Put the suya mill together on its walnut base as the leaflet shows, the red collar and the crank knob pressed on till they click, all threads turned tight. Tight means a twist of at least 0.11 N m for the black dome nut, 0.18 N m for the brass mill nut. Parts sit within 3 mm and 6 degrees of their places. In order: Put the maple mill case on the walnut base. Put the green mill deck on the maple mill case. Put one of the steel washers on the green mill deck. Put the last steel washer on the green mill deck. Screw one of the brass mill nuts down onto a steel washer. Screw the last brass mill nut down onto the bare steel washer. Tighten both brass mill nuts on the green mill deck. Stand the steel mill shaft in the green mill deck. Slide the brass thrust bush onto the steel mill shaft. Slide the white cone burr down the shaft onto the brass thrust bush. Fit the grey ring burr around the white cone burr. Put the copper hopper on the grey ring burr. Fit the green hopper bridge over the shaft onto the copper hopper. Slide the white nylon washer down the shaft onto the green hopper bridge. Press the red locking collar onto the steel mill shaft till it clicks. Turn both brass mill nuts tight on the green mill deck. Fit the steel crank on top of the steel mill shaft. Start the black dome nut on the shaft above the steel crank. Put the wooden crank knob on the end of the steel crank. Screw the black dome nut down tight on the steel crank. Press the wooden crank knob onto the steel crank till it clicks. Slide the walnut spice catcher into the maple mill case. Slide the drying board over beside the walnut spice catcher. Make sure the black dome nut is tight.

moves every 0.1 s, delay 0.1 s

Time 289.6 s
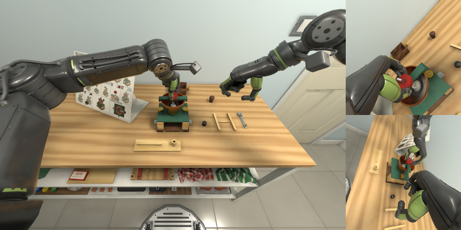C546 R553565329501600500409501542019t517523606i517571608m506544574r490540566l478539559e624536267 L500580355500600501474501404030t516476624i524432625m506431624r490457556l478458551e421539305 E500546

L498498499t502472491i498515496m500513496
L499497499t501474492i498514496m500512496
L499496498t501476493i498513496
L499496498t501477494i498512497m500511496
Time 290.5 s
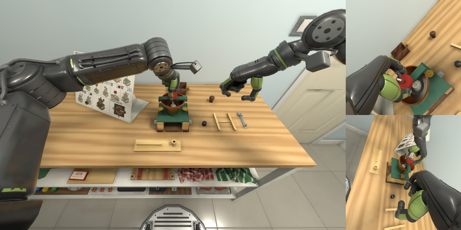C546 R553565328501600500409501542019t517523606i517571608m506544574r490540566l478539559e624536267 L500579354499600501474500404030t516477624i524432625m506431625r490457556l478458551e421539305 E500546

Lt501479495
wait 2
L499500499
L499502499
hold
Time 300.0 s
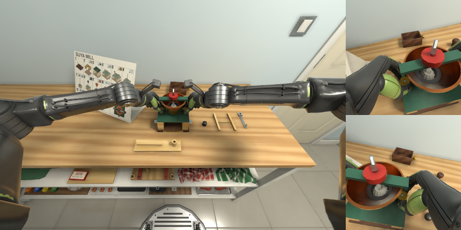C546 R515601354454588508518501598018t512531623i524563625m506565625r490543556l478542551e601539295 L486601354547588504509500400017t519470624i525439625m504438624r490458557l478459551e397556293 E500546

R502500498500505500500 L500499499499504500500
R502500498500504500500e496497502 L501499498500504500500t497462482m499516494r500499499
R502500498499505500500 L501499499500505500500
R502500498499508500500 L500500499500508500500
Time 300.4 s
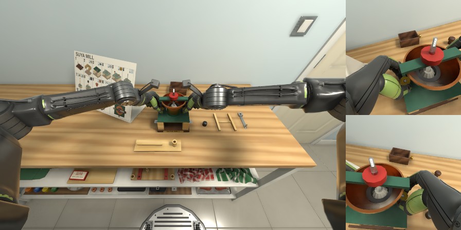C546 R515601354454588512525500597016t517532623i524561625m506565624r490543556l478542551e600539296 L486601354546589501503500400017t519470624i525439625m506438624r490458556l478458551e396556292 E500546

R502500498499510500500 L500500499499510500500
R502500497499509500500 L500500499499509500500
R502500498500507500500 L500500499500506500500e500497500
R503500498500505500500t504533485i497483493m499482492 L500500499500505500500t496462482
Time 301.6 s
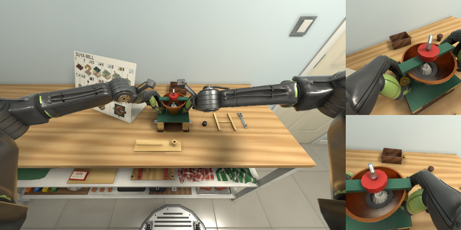C546 R515601354457588519541500591016t516532623i524560625m505566625r490543556l478542551e596539298 L486601354546589494487500401017t518470624i525439625m505438624r490457556l478458551e395555292 E500546

R502499498500501500500
R503499498500505500500
R505499498499508500500
R505499498499509500500t504533484m501481491
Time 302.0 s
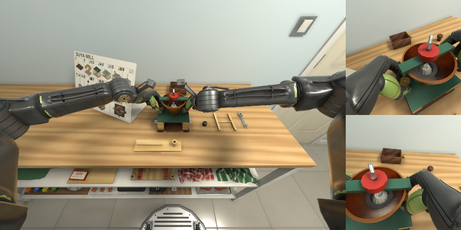C546 R515601354457588521543500590016t515532623i524560625m505566625r490543556l478542551e595539299 L486601354546589493486500401017t518470624i525439625m506438624r490457556l478458551e396555292 E500546

R504499497500509500500 Lt494462482
R504499498500506500500
hold
hold
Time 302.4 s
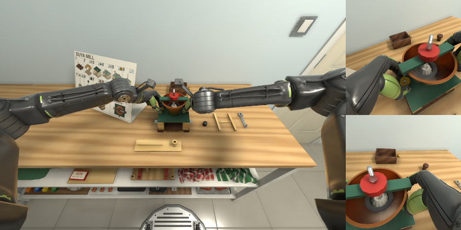C546 R515601354459588524552500585016t515532623i525560625m508566625r490543556l478542551e593539300 L486601354546589493486500401017t517470624i525439625m506438624r490457556l478458551e396555292 E500546

R501499499500500500500 L500499499
hold
hold
Rt506532485i496483492
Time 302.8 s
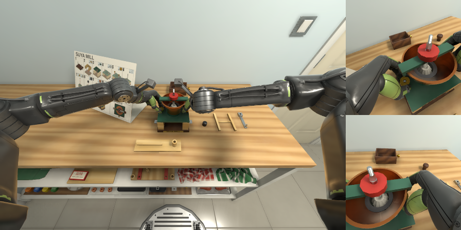C546 R515601354459588524552500586016t515532623i525560625m508567625r490543556l478542551e592539300 L486601354546589493487500401017t517470624i525439625m506437625r490457556l478458551e396555292 E500546

R500499499500500500500
hold
hold
Lt494462481m500515494
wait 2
R500499499 L500499499
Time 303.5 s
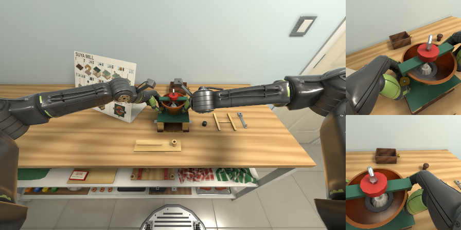C546 R514601354459588524551501586016t515532623i524560625m508567625r490543556l478542551e592540300 L486601354546589493487499401017t515470624i525439625m507437625r490457556l478458551e395555292 E500546

hold
hold
Rt504517494i498491497m498489496 Lt498480493i498509497m499509497
Rt500499500i500500501m500499500 Lt501500500i500500501m500501500
Rt500498500i500502500m501502500 Lt500502500i500498500m500498500
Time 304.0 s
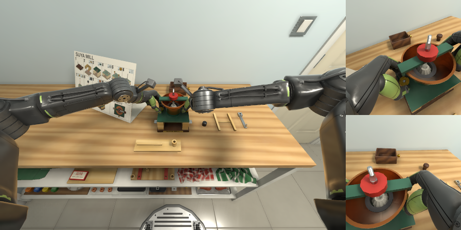C546 R514601355459588524551501586017t515532623i524560625m508567625r490543556l478542551e592540301 L486601354546589493486499401018t513470624i525439625m507435626r490457556l478458551e395555292 E500546

Rt500496500i500504500m501504500 Lt500504500i500496500m500496500
Rt500489500i500512499m500510499r500499502l500499501 Lt499509499i500490499m500490499r500501502l500501501
Rt501489501i500513500m499509500r500496504l501497503 Lt500511500i499487500m499487500r500502506l501503503
Rt501493501i500508500m498503500r500499505l501498505 Lt501507500i499492500m499488500r500501504l500501504
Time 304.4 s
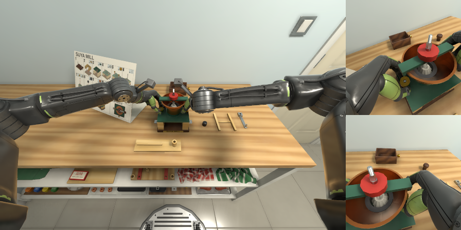C546 R514601354459588524552501586028t514526623i524566625m508572625r490543556l478541551e592540300 L486601354546589493486499401028t514476624i525434625m507431625r490457556l478458551e395555292 E500546

Rm498498501r500499503 Lt501501500r500503504l500501503
Rr500501504l500500502 Lm499496500r500502504l500499504
Rm499497500l500500502 Ll501501504
Rr500500503 Lm499500500l501501504
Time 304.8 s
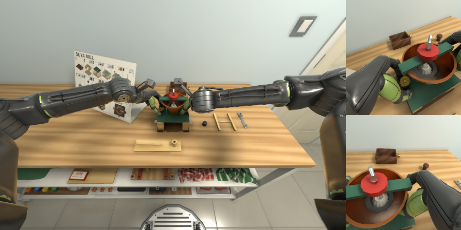C546 R514601355459588524552500586041t515519624i524574625m507576626r490541561l479539556e592539300 L486601354546589493486500401044t515482624i524426625m506420625r490461562l478460556e395555292 E500546

Ri499500500l500500502 Lr500499502
Rr500500502 Lm500501500
R502500499500497500500r500499502l500500502 L496492499m500502500
R505499499500490499500 L489479498m500503501
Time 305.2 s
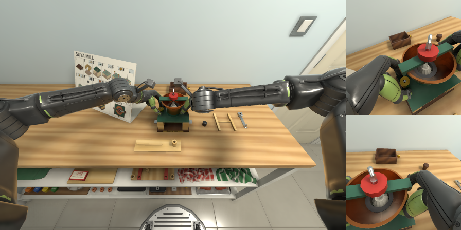C546 R514601354459588524551500586040t515519624i523575625m506574625r490541565l478539558e592539300 L485601354546589493486499401043t515481624i524426625m506420625r490460565l479461560e395555292 E500546

R506499499500484499500 L484471496500502501500m500504500r500500501
R505499499500482500500 L481472492500505502500m501504500
R503499500500481501500m500501500 L484477490501509504500
R502499501500481501500m500502501e512498491 L489485491502513506500
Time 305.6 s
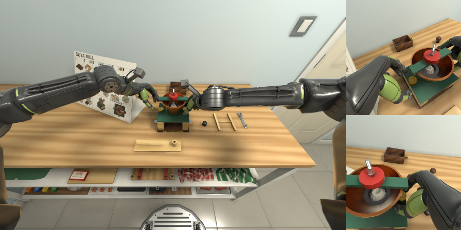C546 R516601354455588514529500596039t515519624i523574625m506573625r490540566l478539559e599540297 L478590352543590491481500402041t515481624i524426625m506425625r490460566l479461560e391551288 E500546

R502499501500482500500 L490489490502515507500
R502499501500482500500m500502501 L486486488502516507500
R501499500500482500500 L484484485503516507500
R501499500500481500500m500502500 L483483484503516507500
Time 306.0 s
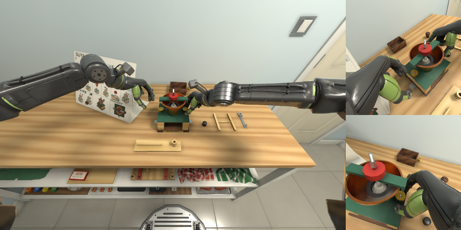C546 R517601354453588500502500600040t515519624i523574625m506573625r490540566l478539559e604539293 L472584347531594486459500409040t515481624i524426625m507426625r490460566l479461560e388548285 E500546

R501499500500482500500 L483483484503516506500
R501499501500484500500m501502500 L483484485504516506500
R501499500500488500500 L484484484504516506500e494492491
Rm500500501 L484483484505516506500
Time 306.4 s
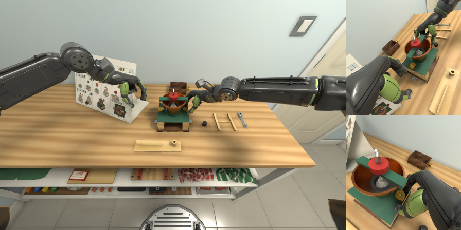C546 R517601355454588488477501597041t515519624i523574625m507575625r490540566l478539559e605538292 L464578341518597486439500421040t515481624i524426625m507426625r490460566l479461560e384547280 E500546

Rm500499500 L484483484505516506500
R500498498 L484484483505516505500
L484485484505515504500
L485486485505514504500
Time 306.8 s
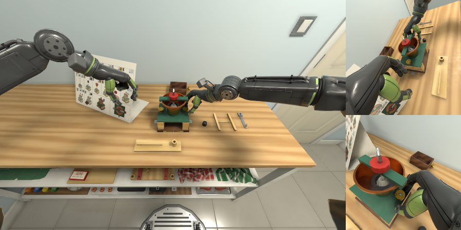C546 R517601354455588487474501597041t515519624i523574625m507575625r490540566l478539559e605539292 L456571334507599491422500438040t515481624i524426625m507426625r490460566l479461560e381544276 E500546

L487487487505512504500
L489489489504511503500
L491491491503509502500
L493493493502507501500
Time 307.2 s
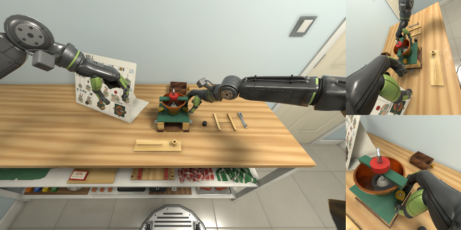C546 R517601355455588487474501597041t515519624i523574625m507575625r490540566l478539559e605539292 L450566329501600497412500453040t515481624i524426625m507426625r490460566l479461560e379544272 E500546

L496494495501504501500
L498497497
hold
hold
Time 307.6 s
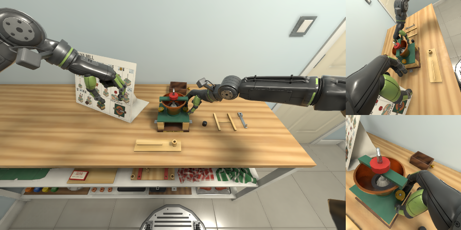C546 R517601354455588487474501597041t515519624i523574625m507575625r490540566l478539559e605539292 L448564328500600499409499458040t515481624i524426625m507426625r490460566l479461560e378544270 E500546

hold
hold
L502499499
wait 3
R498500499t500504499i500499500m500498499
R497501499t501514497i500494499m499493498r500500498l501500498
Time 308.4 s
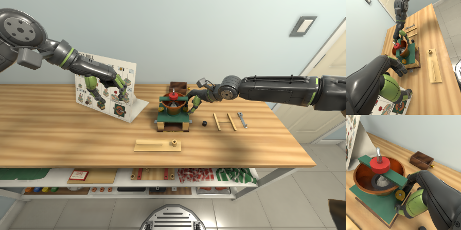C546 R517601355455588487474501597040t515519624i523574625m507575625r490540566l478539559e605539292 L449564328500600499409499458040t515481624i524426625m507426625r490460566l479461560e378544271 E500546

R498501499t500504500i500496500m500495500r499500500l501500500
Rt499501501i500497501m500497501
Rt499499502i500498501m500497501r500500501l500500501
Rt500502501i500496500m500496501
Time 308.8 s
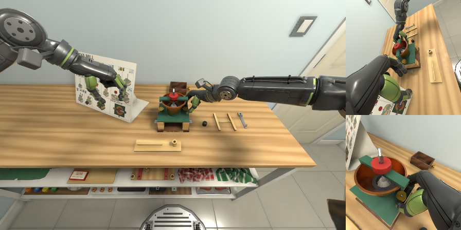C546 R516601355455588487474501597029t515525624i523570625m506569625r490540566l479539559e604539293 L449564328500600499409499458040t515481624i524426625m507426625r490460566l479461560e378544271 E500546

Rt500504500i500494500m500496500
Rt500505500i500495500m500495500
Rt500505500i500499500m500501500
Rt501513496i499494498m499494498r500500499l500500499
Rt503527489i498486495m499487494r500500497l501500498
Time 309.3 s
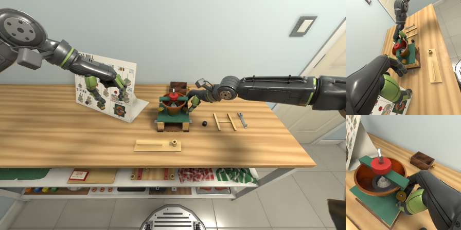C546 R516601355455588487474500597023t515528625i524566626m507566625r490540566l479539559e604539293 L449564328500600499409499458040t515481624i524426625m507426625r490460566l479461560e378544271 E500546

R500500499500501500500t504537482i497480492m499481491l501500497
R501500499500505500500t504535483r500500497e496492501
R501499498500510500500t505535483m499481492r500500497l501500497e497491500
R501499498500513500500i498481493r500500497
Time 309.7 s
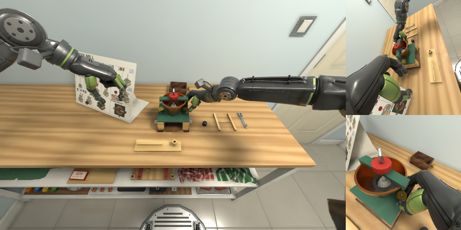C546 R516602355454588489477501597019t515531624i523564625m506565624r490540563l479539557e604537293 L449564328500600499409499458040t515481624i524426625m507426625r490460566l479461560e378544271 E500546

R501500498500514500500r500500497l500500498
R501500498500513500500r500500497l500500498
R501500498500513500500
R501500499499514500500t508534484i496480492r500501498l500501498
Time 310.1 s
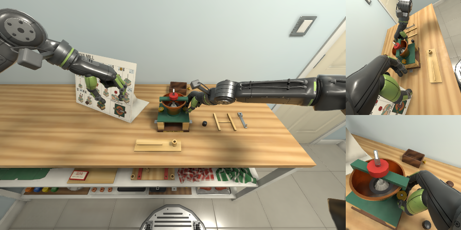C546 R516602354453588498496500600018t513532623i525565625m506565624r490540559l479539554e603537293 L449565328500600499409499458040t515481624i524426625m507426625r490460566l479461560e378544271 E500546

R500500499500514501500
R500499499500513501500e495500504
R500499499500513500500t510534484r499501499l500501499
R499500499500513500500
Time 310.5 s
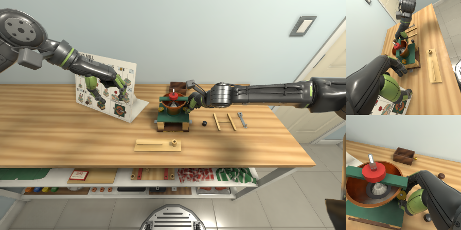C546 R516601354453588507516501599017t511533623i526564625m506564624r491541558l479540552e602538295 L449565328500600499409499458040t515481624i524426625m507426625r490460566l479461560e378544271 E500546

R499500499500513500500
R500500499500514500500t514533484i495480492r500502499l500501500
R500500499500514500500
R499500499500513500500
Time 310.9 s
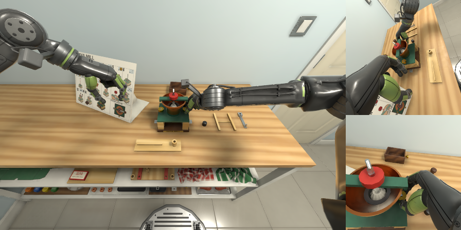C546 R516601354456588516535501594016t509533623i525564625m506565625r490542557l478541551e598538297 L449565328500600499409499458040t515481624i524426625m507426625r490460566l479461560e378544271 E500546

R500500499500514500500t517533484m499481491e485497508
R500501499500514500500
R499501499500513500500t519533484i496479491
R498500500500508500500t519533484i495477490m500487494
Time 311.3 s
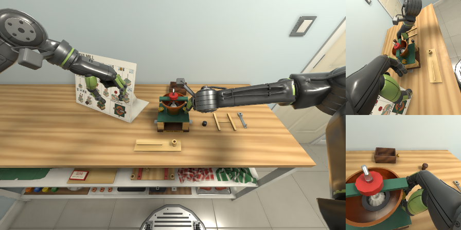C546 R516601354460588524552501585014t508534622i525565625m505561623r490543556l478542551e593537300 L449564328500600499409499458040t515481624i524426625m507426625r490460566l479461560e378544271 E500546

Rm500494498
R495498503501501501500m500498500
hold
hold
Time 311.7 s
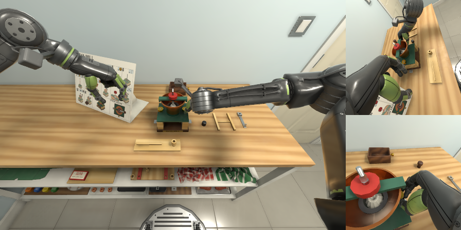C546 R517602354462589527559501581009t511535622i520564625m505553621r490543556l478542551e590538302 L449564328500600499409499458040t515481624i524426625m507426625r490460566l479461560e378544272 E500546

R499499500500500500500
hold
Rt515529486i500478491m500495497
hold
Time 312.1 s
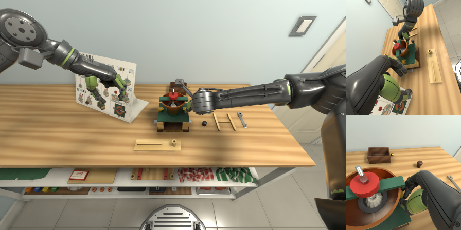C546 R517602353462589527559501581008t512536622i520565625m505552621r490543556l478542551e591538301 L449564328500600499409499458040t515481624i524426625m507426625r490460566l479461560e378544271 E500546

R500499499
hold
Ri499476490
hold
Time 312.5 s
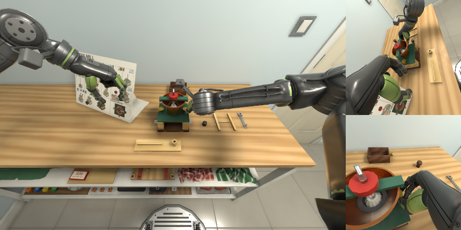C546 R518602353462589527559501580004t515538622i520564625m505548618r490543556l478542551e592538301 L449564328500600499409499458040t515481624i524426625m507426625r490460566l479461560e378544271 E500546

Rt510526487i500477491m500497500
hold
Rt505515494i499487496m500499500
Rt500497501i496501500m500501500
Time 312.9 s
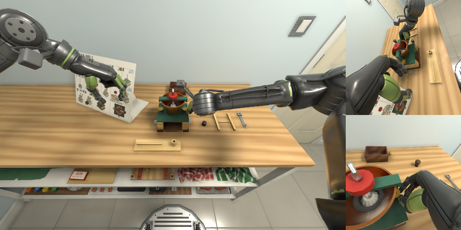C546 R519603353463589527560501580000t517545620i525559624m505547619r490543556l478542551e592538301 L449564328500600499409499458040t515481624i524426625m507426625r490460566l479461560e378544271 E500546

Rt500488503i497507500m500503499
Rt501486503i499509501m500505500
Rt501476505i500513501m500514503r500499502l500499501
Rt502466506i501512501m500521506r500497503l501498503
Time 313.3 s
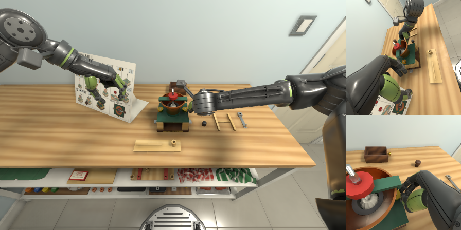C546 R519603353463589527560501580000t515549617i521563624m505548617r490543556l478542551e592538300 L449564328499600499409499458040t515481624i524426625m507426625r490460566l479461560e378544270 E500546

Rt502460507i502506501m500523508r500498506l501498505
Rt504473503i502502501m500513505r500500504l501499505
Rt500496501m501507502r500500503l500500503
Rt499507500r500500502l500500502
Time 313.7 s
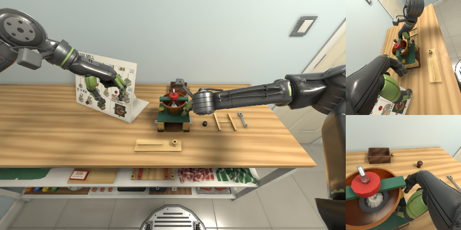C546 R518602353462588527559501581047t517510624i523573625m505572625r490541562l479539556e592538300 L449564328500600499409499458040t515481624i524426625m507426625r490460566l479461560e379544271 E500546

R501499500500496500500t498510500i500501500r500500502l500500502
R498499503501489500500m501500500r500500502
R497499504501484500500t499503500r500500502
R499499503500483501500l501500501
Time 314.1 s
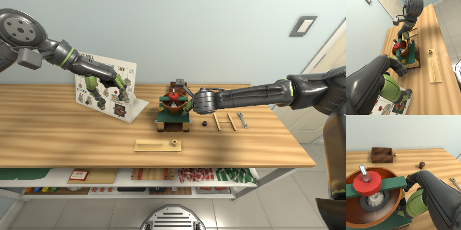C546 R517602354460588524553500585042t515518624i523574626m506575625r490541564l478539559e593538300 L449564328500600499409499458040t515481624i524426625m507426625r490460566l479461560e378544271 E500546

R501498501500483501500
R501499500500483500500e511497492
R500500500500483500500
R499500500500483500500m500501501
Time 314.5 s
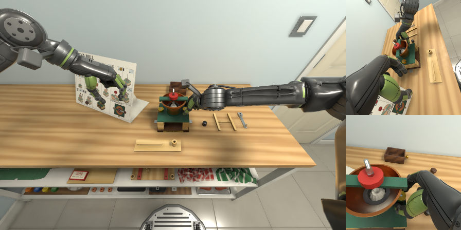C546 R516601354455588513529500596040t515519624i523575626m506574625r490541565l479539559e599538296 L449564328500600499409499458040t515481624i524426625m507426625r490460566l479461560e378544271 E500546

R501500500500483500500
R501500500499483500500
R501500500499483500500m500502501
R500500500500483500500
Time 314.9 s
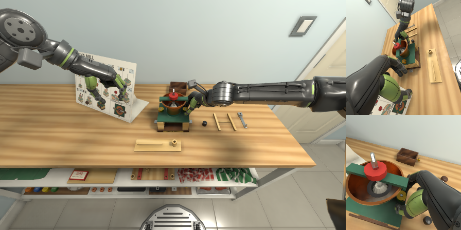C546 R516601354454589501503501600040t515519624i523575626m506573625r490541565l479539559e603538293 L449565328500600499409499458040t515481624i524426625m507426625r490460566l479461560e378544271 E500546

R500500500500484501500e499495499
R500500500500485501500m500503501
R500500500500489500500
hold
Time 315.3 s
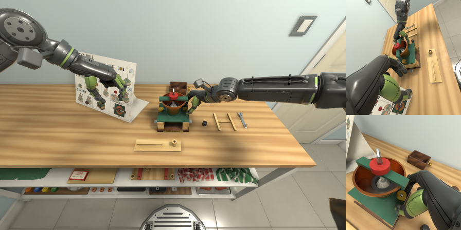C546 R516601354454588489479501598040t515519624i523575626m506573625r490541565l479539559e603536293 L449564328500600499409499458040t515481624i524426625m507426625r490460566l479461560e378544271 E500546

R500500499500498500500
hold
Rm500503501
hold
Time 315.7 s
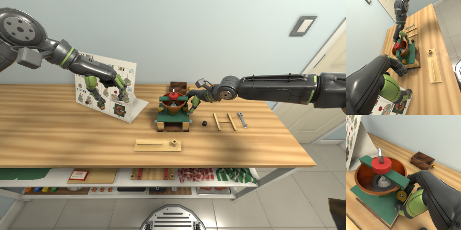C546 R516601355455588487474500596040t515519624i523575626m506574625r490541565l479539559e603536293 L449564328500600499409499458040t515481624i524426625m507426625r490460566l479461560e378544271 E500546

hold
Rt500503500i500498500m500499500
R500501499t501513498i500493499m500494499r500500498l500500498
Rt502525494i499487497m499488496r500500497
Rt503535487i498481494m499481493r500500497l500500497
Rt503530487i498484495m499484494r500500497
